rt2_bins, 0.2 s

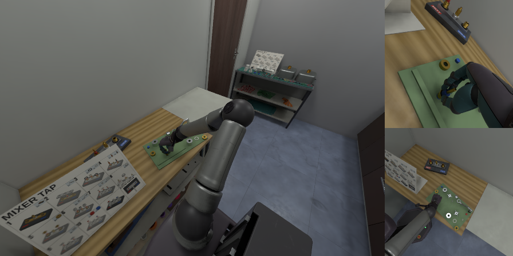R 463 -212 48, 3 1 -100, 93 37 3, 8, tips 15 33 124, 24 55 126, 6 57 125, -10 40 62, -21 39 56. Base. Camera -6 88 756, 46 -56 -68, -77 -64 0

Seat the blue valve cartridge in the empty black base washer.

0 128 128 140 128 128 128 255 128 128 128 128 128 128 128 128 128 128 128 127 128 128 127 128 128 128
